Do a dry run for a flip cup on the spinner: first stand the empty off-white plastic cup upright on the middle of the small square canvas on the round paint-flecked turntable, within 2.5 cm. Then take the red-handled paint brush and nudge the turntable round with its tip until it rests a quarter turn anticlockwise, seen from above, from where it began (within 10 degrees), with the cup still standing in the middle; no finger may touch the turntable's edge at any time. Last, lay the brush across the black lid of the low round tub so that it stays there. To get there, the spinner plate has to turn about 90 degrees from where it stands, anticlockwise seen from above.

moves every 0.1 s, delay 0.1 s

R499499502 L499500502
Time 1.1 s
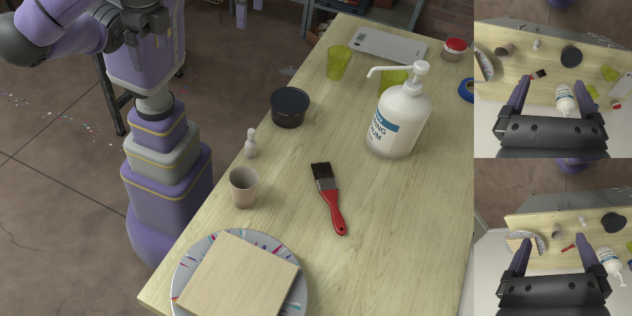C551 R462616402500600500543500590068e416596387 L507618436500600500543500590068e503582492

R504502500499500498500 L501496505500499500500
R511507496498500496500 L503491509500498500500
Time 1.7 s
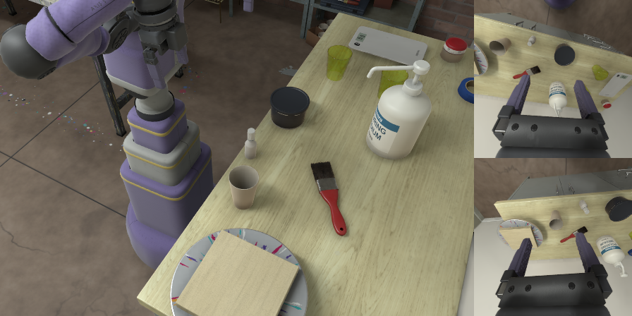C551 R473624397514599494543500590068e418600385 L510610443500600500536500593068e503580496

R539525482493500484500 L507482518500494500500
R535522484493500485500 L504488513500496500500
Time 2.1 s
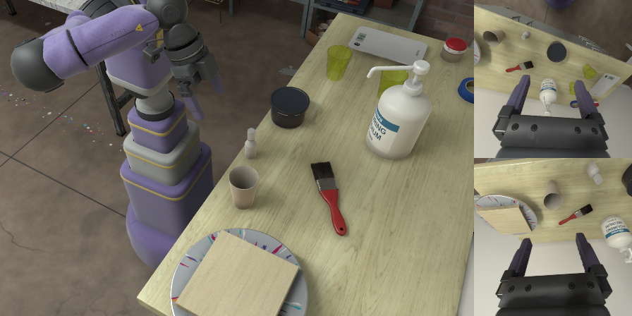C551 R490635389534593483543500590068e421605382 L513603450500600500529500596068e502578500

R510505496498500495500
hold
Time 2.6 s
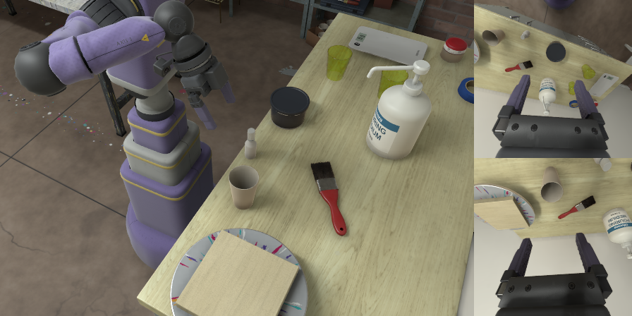C551 R494637386539590481543500590068e422606382 L513603450500600500529500596068e502578501

hold
hold
R499499503 L499499503
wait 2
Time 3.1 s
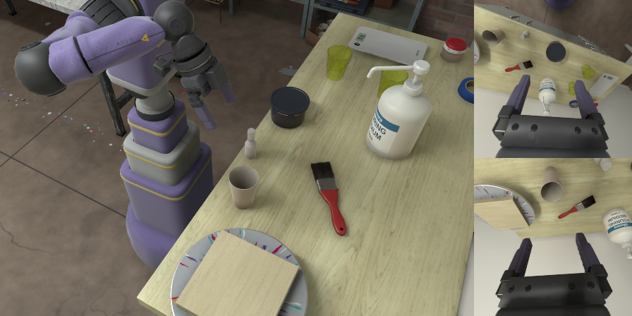C551 R494637387539590481543500590068e422606382 L514603450500600500529500596068e502578501

R499499502
R499501502 L499502502
R499507502e504513498 L499508502e508515496
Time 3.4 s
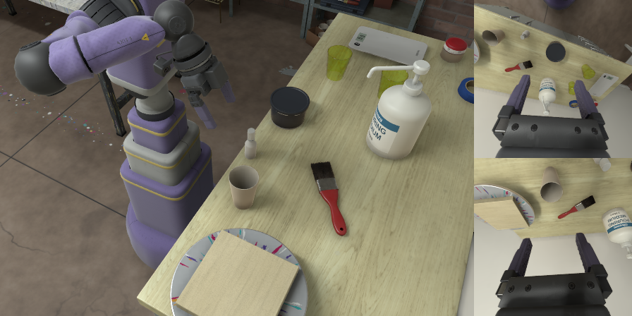C551 R494637387539590481543500590068e422606382 L513603450500600500529500596068e502578501

R500514501e506526496 L499514502e513528493
R500519501e507532496 L500520501e512531493
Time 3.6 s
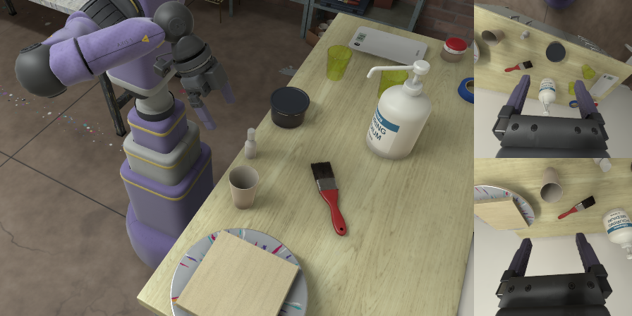C551 R494638387539590481543500590068e423609381 L513604451500600500529500596068e504581501

R500524501e506533496 L500525501e510528497
R499525502e505531496 L499525502e507525499
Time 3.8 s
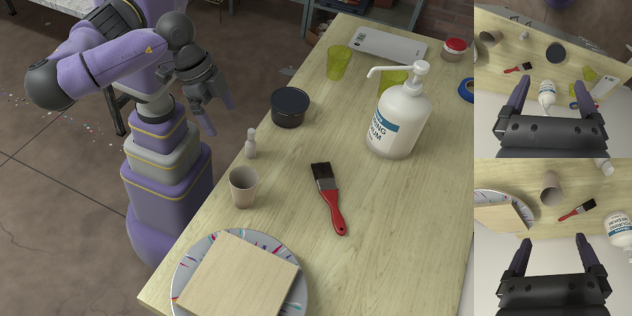C551 R494643387539590481543500590068e424616380 L514609450499600500529500596068e507587500

R499521502e505528497 L499522503e504522498
R499520502e505527497 L499521503e503522498
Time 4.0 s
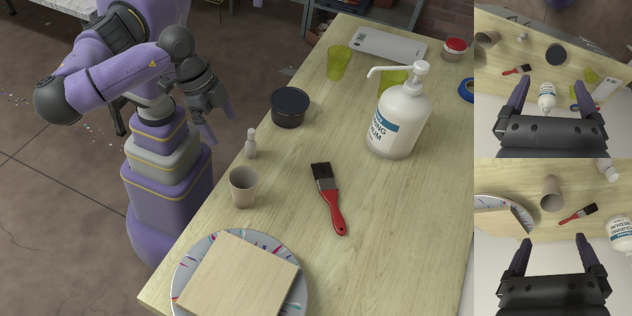C551 R494649387539590481543500590068e424623380 L514615450500600500529500596068e508593500

R499521501e505528497 L499522502e504523497
R500520501e505527498 L499520501e504522496
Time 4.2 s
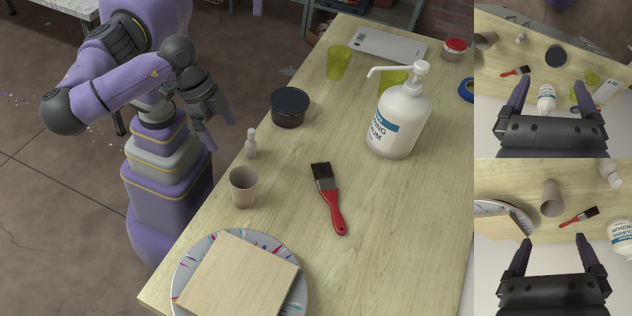C551 R494654387539590481543500590068e425629379 L514620450500600500529500596068e509598501

R500518501e506525498 L499518501e503521496
R499519502e505526498 L499520502e503521497
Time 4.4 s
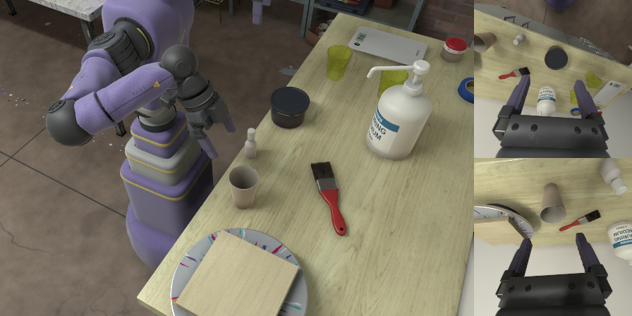C551 R494659387539590481543500590068e426635379 L514625450500600500529500596068e510603500

R499521502e505527498 L499521503e504522498
R499519502e506527498 L498519502e504522497
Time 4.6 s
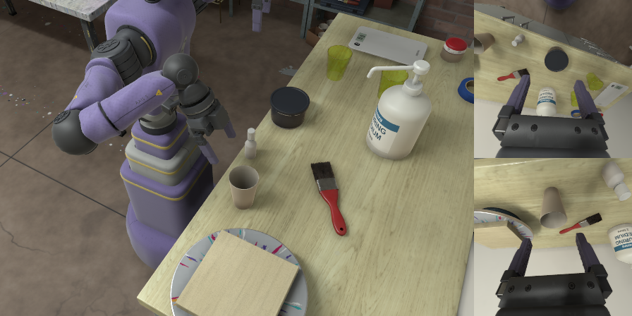C551 R494663387539590481543500590068e426641378 L514629450500600500529500596068e510607500

R499516502e507526498 L498517502e502520496
R499511501e508524498 L498512502e500517496
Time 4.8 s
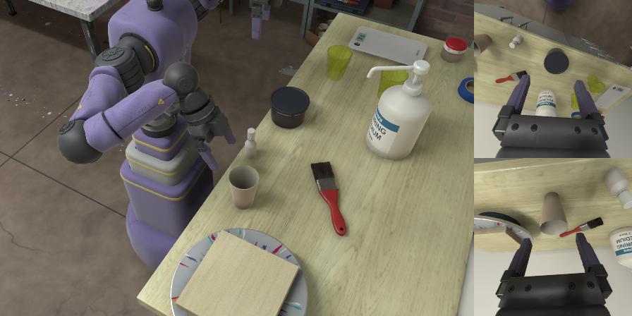C551 R494668387539590481543500590068e427647378 L514634450500600500529500596068e511612500

R499505501e508516498 L499505502e500510496
Re504506499
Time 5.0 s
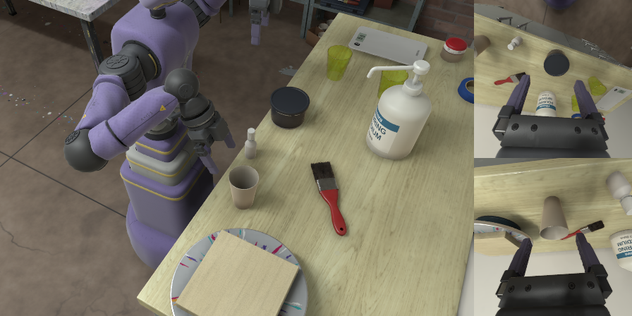C551 R494670387539590481543500590068e428652377 L513636450500600500529500596068e511616500

R499499502 L498500502
hold
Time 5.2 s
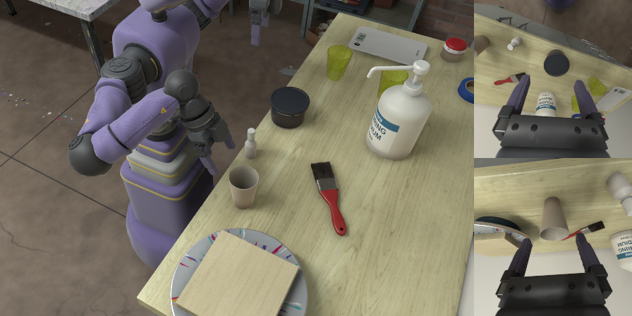C551 R494671387539590481543500590068e429654377 L513637450500600500529500596068e511616500

hold
R503504500498500497500
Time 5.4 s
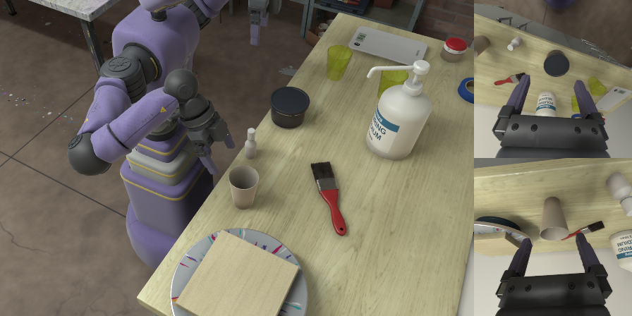C551 R494671387539590481543500590068e429654377 L513637451500600500529500596068e511616500

R505509498497500494500
R506512498496500491500
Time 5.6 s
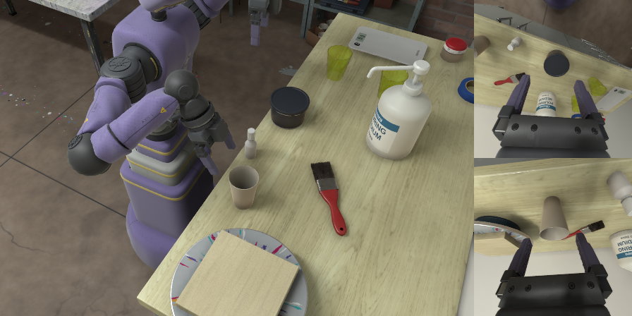C551 R494672387541589480543500590068e429654377 L513637450500600500529500596068e511616500

R508514497495500490500
R509514497495500490500
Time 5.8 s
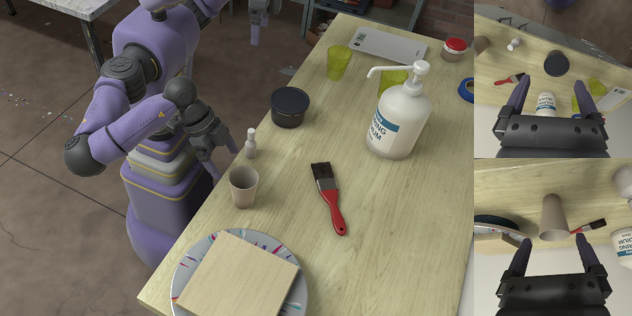C551 R496675386547586478543500590068e426655377 L513637450500600500529500596068e511616500

R509514497495500490500 L500500502
R509515496496500490500
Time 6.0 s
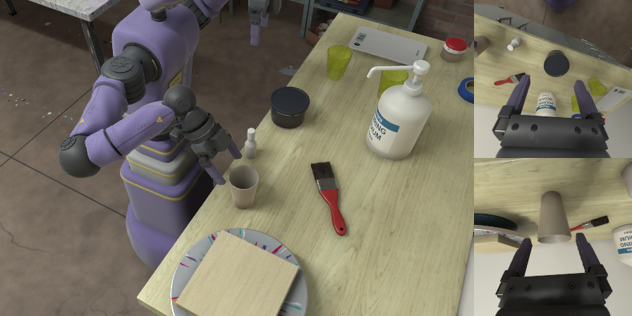C551 R498678385553581474543500590068e423656378 L513637450500600500529500596068e511616500

R510516496496500491500
R511515496497500495500
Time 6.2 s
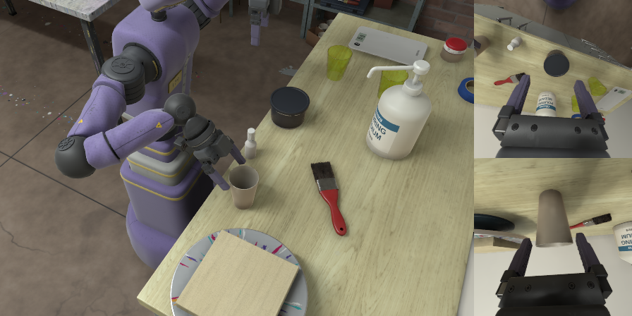C551 R500682383559576472543500590068e421657378 L513637451500600500529500596068e511616500

R511513496499500498500
R509511497
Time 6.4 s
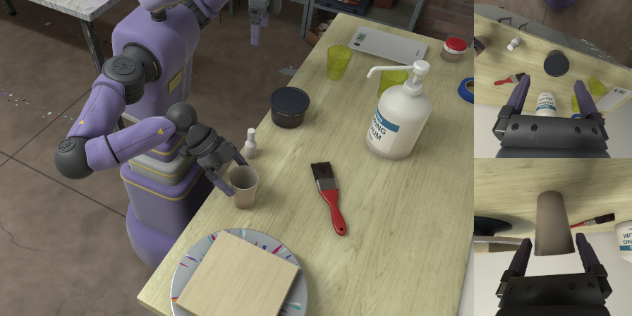C551 R503685382562572470544500590068e421659378 L513637451500600500529500596068e511616500

R507509497
R504504499
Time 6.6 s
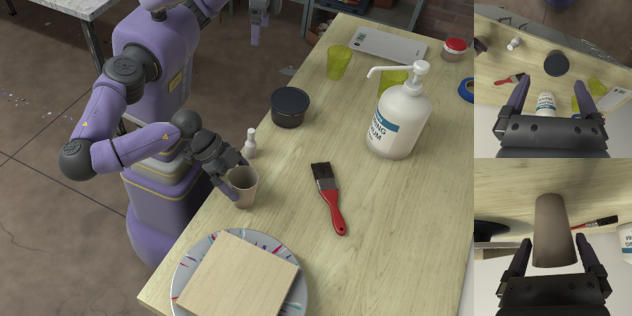C551 R505688381562572470543500590068e423660378 L513637451500600500529500596068e511616500

hold
hold
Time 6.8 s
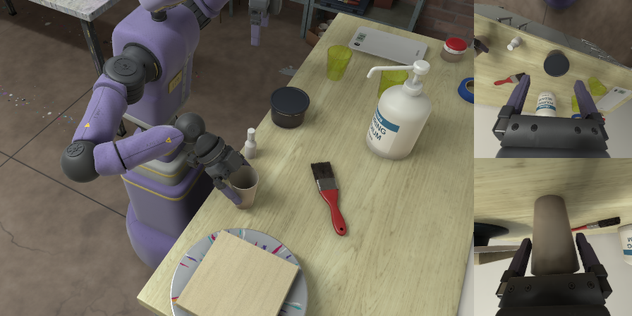C551 R507689381563572470543500590068e424660378 L513637451500600500529500596068e511616500

R499499501500500500497
hold
R500500501
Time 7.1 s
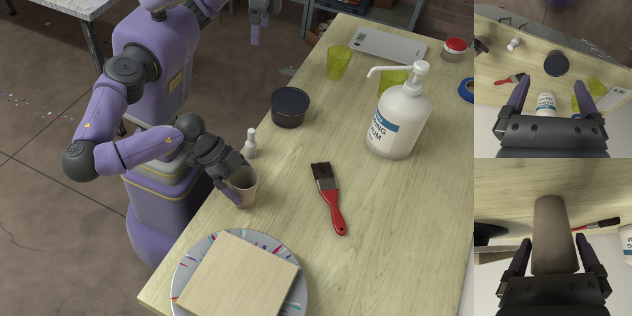C551 R506689381563572470543500590068e424660378 L513637451500600500529500596068e511616500

R500500501500500500497
hold
